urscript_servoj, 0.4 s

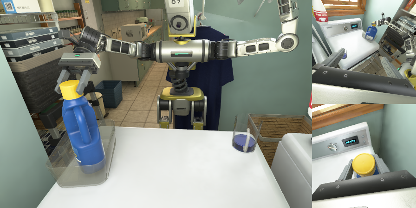R joints 115 41 -104 69 -105 52 38, 697 -302 1260, 83 -5 -56, -5 -100 0, 57. L joints 109 67 -19 102 -60 107 18, 270 286 1463, 62 -63 -47, -71 -70 0, 110. Torso joints 472. Camera 1144 30 1453, -87 -16 -46, -15 99 -5
servoj([2.0105, 0.7215, -1.8083, 1.2053, -1.8354, 0.9151, 0.6663]) # right
rq_move(122) # right
servoj([1.8967, 1.1613, -0.3397, 1.7882, -1.0504, 1.8681, 0.3166]) # left
rq_move(0) # left
set_torso([0.472])

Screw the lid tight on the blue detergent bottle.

servoj([2.0208, 0.5893, -1.8766, 1.1498, -2.0030, 1.1087, 1.0470]) # right
rq_move(145) # right
servoj([1.8978, 1.1560, -0.3438, 1.7846, -1.0554, 1.8681, 0.3152]) # left
